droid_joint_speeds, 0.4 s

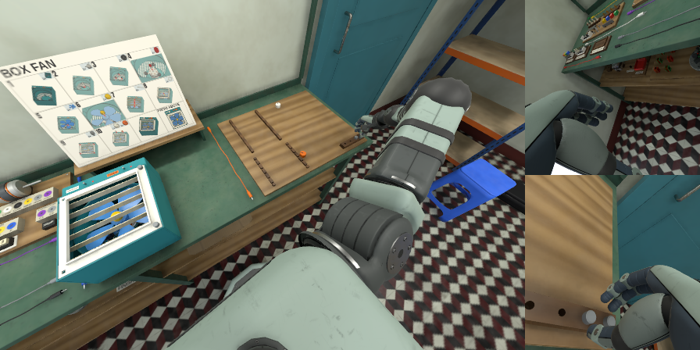R joints 141 65 -50 64 -24 -13 -26, 325 -745 63, 1 0 -100, 81 -58 1, 26, tips 12 20 105, 20 59 105, 5 59 106, -8 33 55. L joints 153 33 -103 127 -58 8 -34, 141 588 169, 0 0 -100, -63 -78 0, 81, tips 13 10 103, 18 -89 104, 3 -89 105, -11 -90 102. Torso joints 719. Base. Head -37 57. Camera 108 -43 639, 43 -32 -84, -60 -80 0

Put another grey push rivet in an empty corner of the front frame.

[0.00, -0.01, 0.00, 0.01, 0.00, 0.01, 0.00, 0.68, 0.000, 0.000, 0.000, 0.000, 0.000, 0.000, 0.000, 0.000, 0.000, 0.000, 0.000, 0.000, 0.00, 0.00, 0.00, 0.00, 0.00, 0.00, 0.00, 0.00, 0.000, 0.000, 0.000, 0.000, 0.000, 0.000, 0.000, 0.000, 0.000, 0.000, 0.000, 0.000, 0.000, 0.000, 0.000, 0.000, 0.00, 0.00]
